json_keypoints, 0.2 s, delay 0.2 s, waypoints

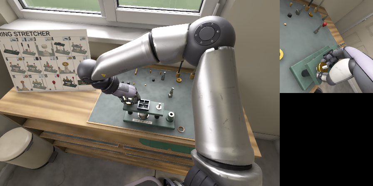R 417 -89 923, 0 -1 -100, -26 -96 1, 20, tips 11 23 104, 20 55 105, 5 55 105, -8 35 48. Base. Head -20 51. Camera 122 -26 1349, 59 -22 -78, -34 -94 0
{"arm": {"points": [417.7, -88.0, 1042.9, 422.7, -69.7, 922.8, 412.2, -107.9, 923.1], "thumb": [11.4, 22.7, 104.0], "index": [20.1, 54.9, 105.4], "middle": [5.4, 55.0, 104.8], "ring": [-8.1, 34.7, 47.6]}, "base": [0.0, 0.0, 0.000], "head": [-0.351, 0.895]}

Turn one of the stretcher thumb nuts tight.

{"arm": {"points": [418.8, -89.0, 1043.8, 430.2, -85.2, 923.7, 406.1, -93.5, 923.9], "thumb": [14.9, 47.1, 95.1], "index": [18.1, 41.5, 100.9], "middle": [4.7, 44.3, 100.2], "ring": [-8.1, 34.8, 47.5]}, "base": [-0.1, 0.0, 0.000], "head": [-0.336, 0.894]}
